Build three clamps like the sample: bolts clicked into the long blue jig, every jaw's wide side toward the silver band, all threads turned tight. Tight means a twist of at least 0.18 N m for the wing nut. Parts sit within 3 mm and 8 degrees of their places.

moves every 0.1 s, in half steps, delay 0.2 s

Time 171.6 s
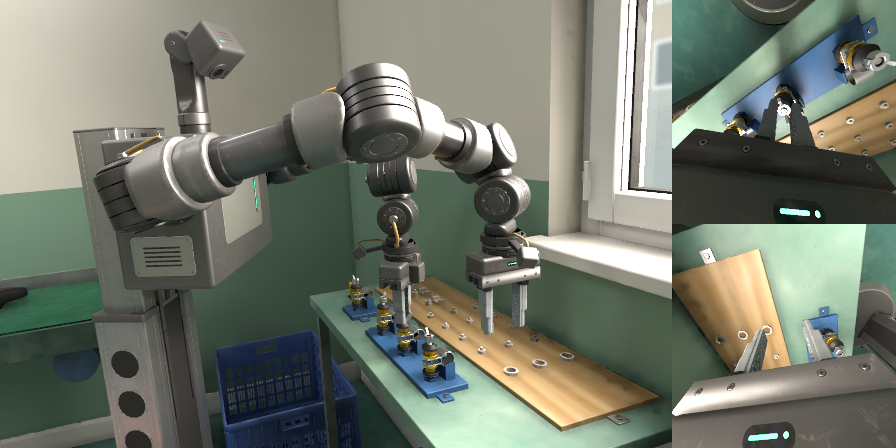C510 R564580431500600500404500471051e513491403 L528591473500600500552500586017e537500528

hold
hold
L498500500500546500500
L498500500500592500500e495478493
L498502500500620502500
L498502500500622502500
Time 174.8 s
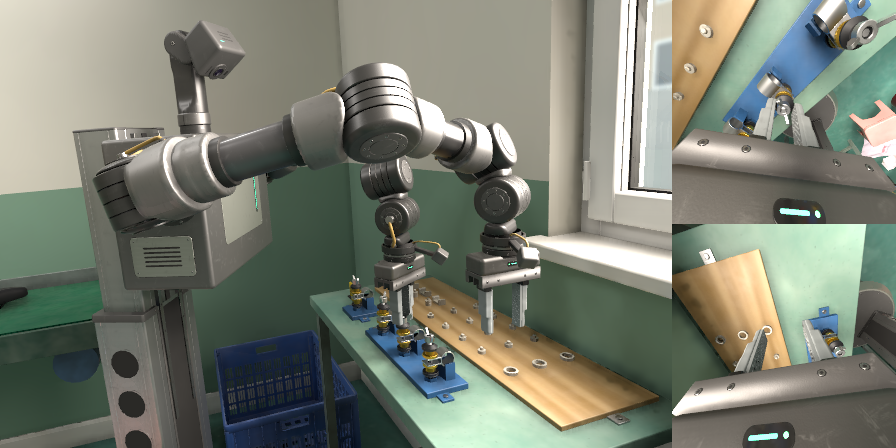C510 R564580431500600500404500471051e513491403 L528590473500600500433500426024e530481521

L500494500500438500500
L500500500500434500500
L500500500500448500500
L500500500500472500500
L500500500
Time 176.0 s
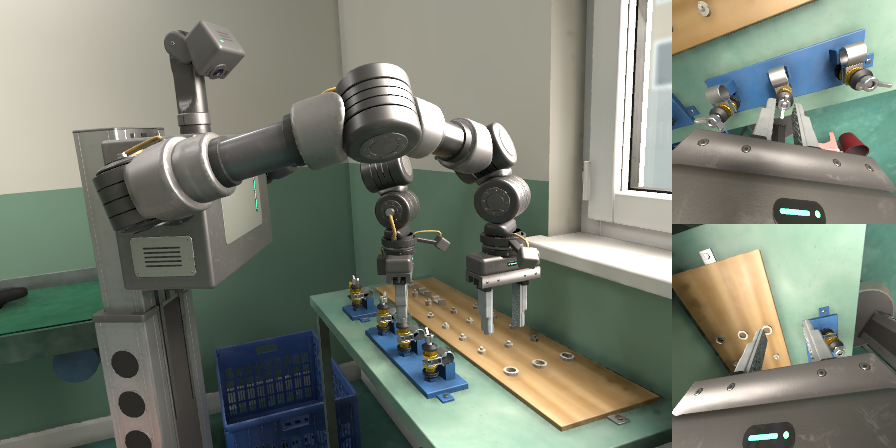C510 R564580431500600500404500471051e513491403 L528588473500600500478500402013e532483524

hold
L500504500
L500504500
L500504500500502500487
hold
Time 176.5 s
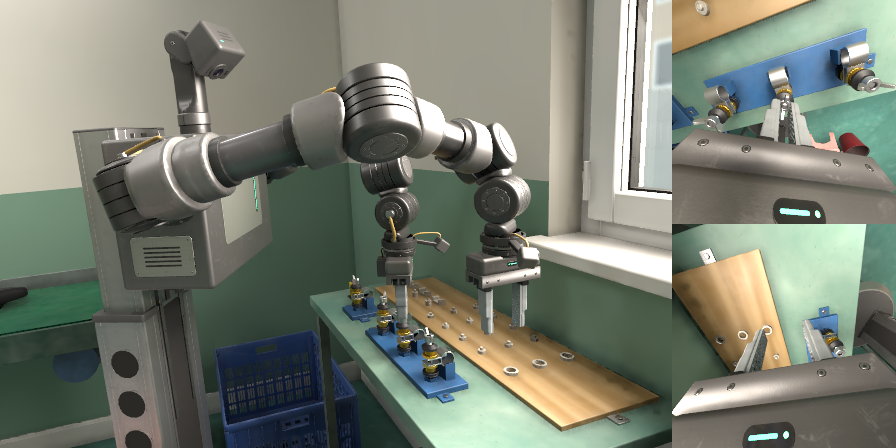C510 R564580431500600500404500471051e513491403 L528589473500600500478500402013e532484523

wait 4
L500500500
L500498500
L500494500
L500492500
L500490500
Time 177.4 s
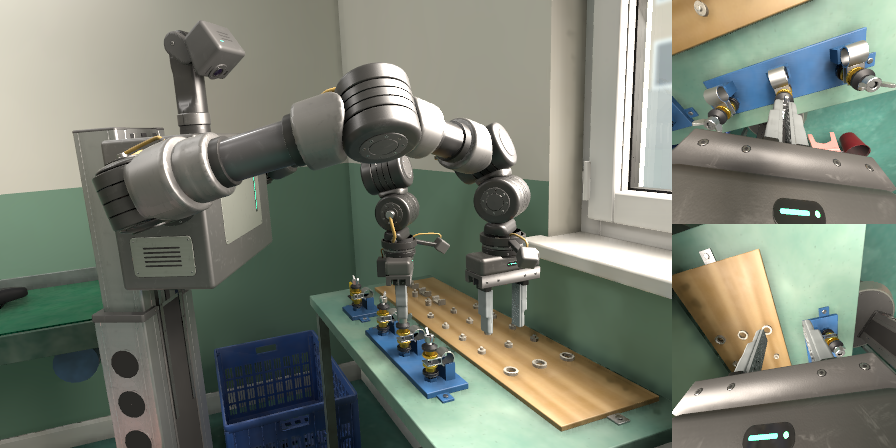C510 R564580431500600500404500471051e513491403 L528589473500600500477500403006e532483523

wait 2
L500490500500500498540
L500490500500500498540
L500490500500500498540
L500494502500500500537
hold
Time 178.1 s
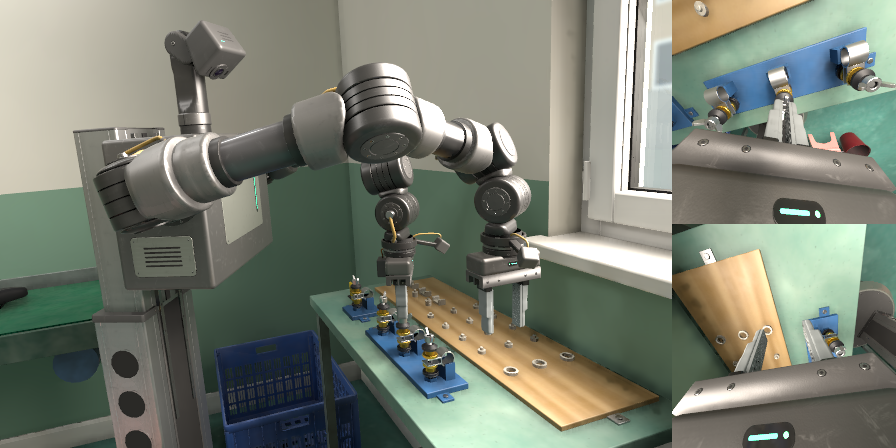C510 R564580431500600500404500471051e513490403 L529588473501600500477500403020e532482524

hold
hold
L498500500
R496492502500484500500 L498492500500498500500e494488497
R494482503500454500500 L498476500500496500500
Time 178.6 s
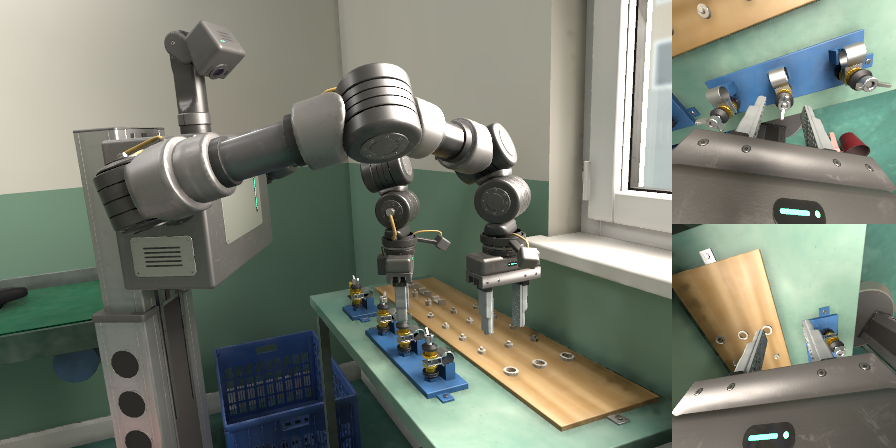C510 R564580431500600500404500471051e513491403 L529588473500600500477500403050e532483524

R483474508500430500500 L497462508500490500500
R468472515500418500500 L492456519500480500500
R456476524500416500500e483454490 L491460533500474500500
R447486529500418500500e483456492 L486468547500472500500
R443496533500418500500 L485478557500472500500
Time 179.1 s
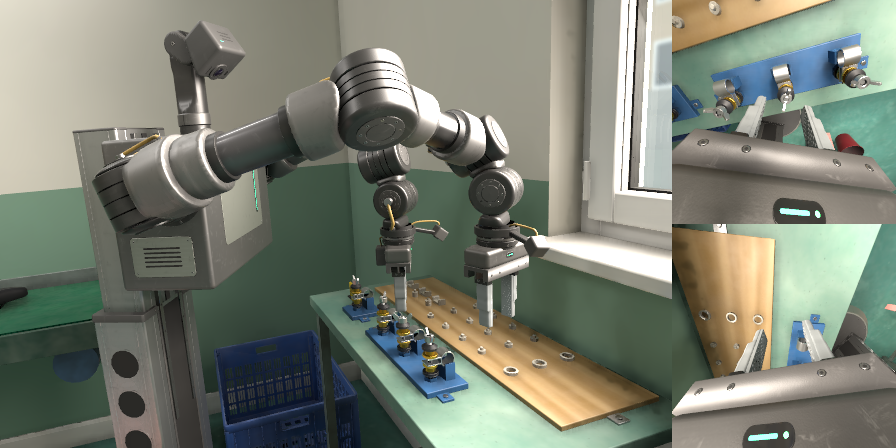C510 R560576433500600500427500432051e511483402 L528581475500600500486500401050e531476528

R441502533500418500500 L480488560500472500500
R441506533500418500500 L480496560502472500500
R441514531500418500500 L480502560502470500500
R447518527500418500500 L483508557500470502500
R454522524500418502500 L485514549500472502500
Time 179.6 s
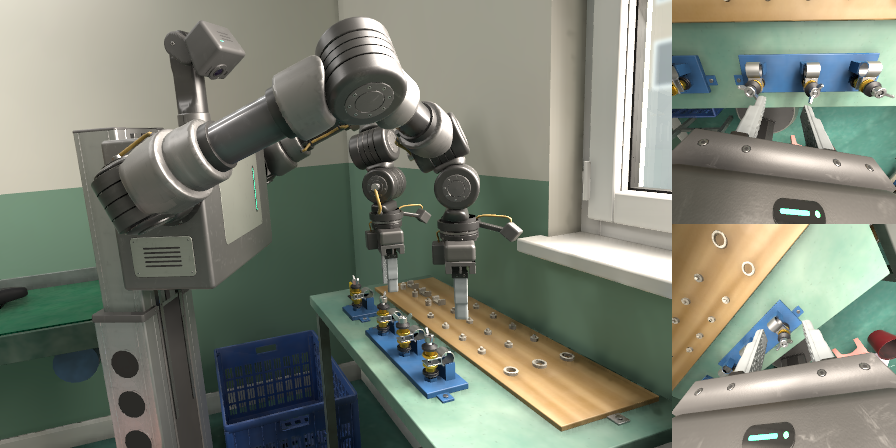C510 R546576441501600499488500401051e508476401 L524577489501600500510500400050e532474540

R464524521500418502500e503494514 L489520537500472500500
R472526516502418502500 L494524526502472500500
R481526508502418500500e506514503 L494522518500472500500
R489522505500418500500e506518499 L497520510500472500500
R496516502500434500500 L498516504500478500500
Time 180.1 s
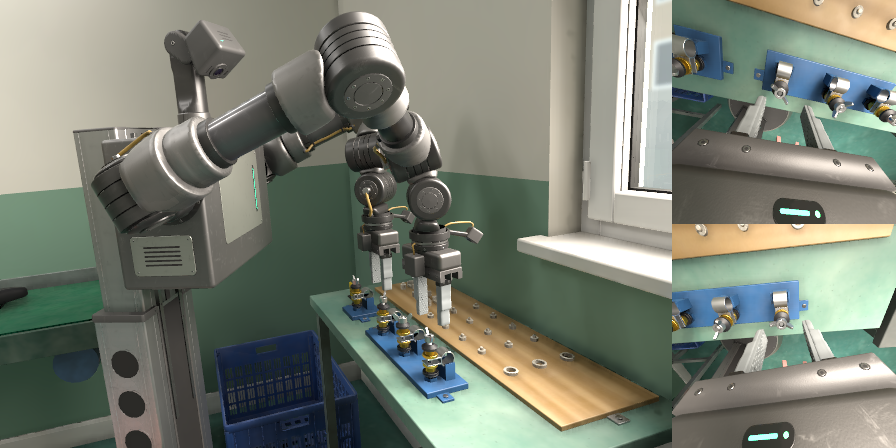C510 R537581446500600500554500416051e509476403 L521581498500600500534500406050e535477547

R498508502500462500500
R500502500 L500502500500496500500
hold
hold
L500500500500478500500e498494496
